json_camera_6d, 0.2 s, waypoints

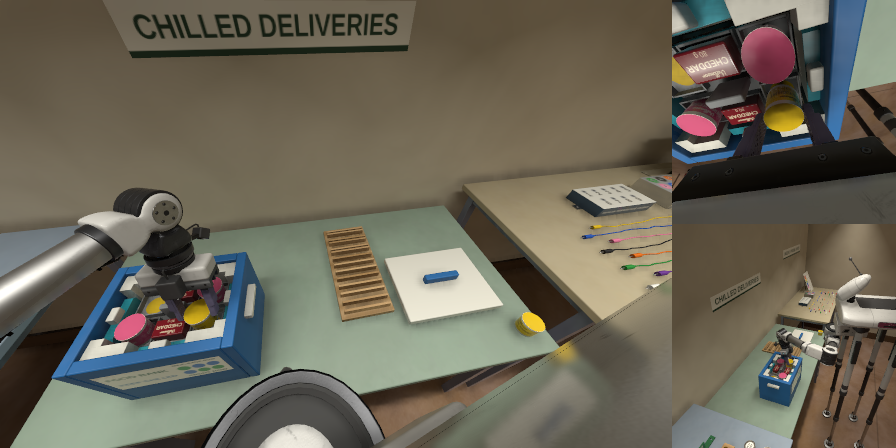R -279 175 452, 4 88 48, 99 -11 13, 51. Base. Camera 658, 0 -72 -70
{"arm": {"position": [-0.279, 0.175, 0.452], "rotation": [-0.164, -0.465, 0.870, 0.986, -0.109, 0.128], "gripper": 0.051}, "base": [0.000, 0.000, 0.000]}

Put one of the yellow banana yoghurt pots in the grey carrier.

{"arm": {"position": [-0.279, 0.185, 0.462], "rotation": [-0.165, -0.466, 0.869, 0.986, -0.109, 0.128], "gripper": 0.048}, "base": [0.000, 0.000, 0.000]}
